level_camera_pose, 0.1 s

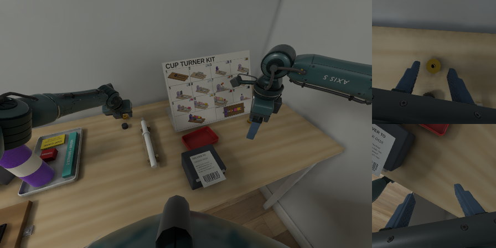R 211 360 357, 0 100 -1, 37 1 93, 72. L -299 507 580, -9 87 49, 98 0 18, 51. Base. Head -3 44. Camera 538, 0 70 72, 100 0 0
R553590339500600499537501593072 L425627395491587549598500518051 B500500500 E500500

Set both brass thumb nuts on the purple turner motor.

L425630396491587549598500518051
